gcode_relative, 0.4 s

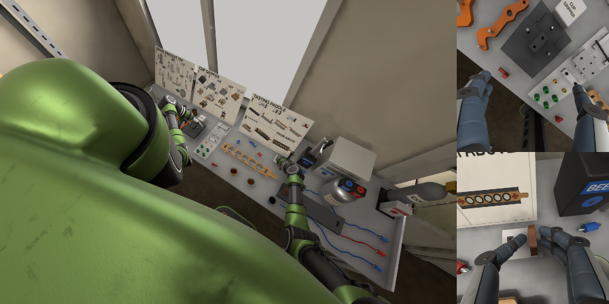R 628 -43 65, 64 -6 -77, -3 -100 5, 19, tips 0 -19 146, 12 18 147, -12 17 147. L 438 591 155, 3 3 -100, 64 -77 0, 126, tips 0 75 145, 12 -74 147, -12 -74 147. Base. Camera 85 38 990, 37 25 -90, 57 -82 0

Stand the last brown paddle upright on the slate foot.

T1 G91 G1 X0.0 Y0.0 Z-8.5 A0.0 B0.0 C0.0 S0.0
T1 M100 (thumb) 0.0 5.2 0.0
T1 M100 (index) 0.0 -5.0 0.1
T1 M100 (middle) 0.0 -5.3 0.1
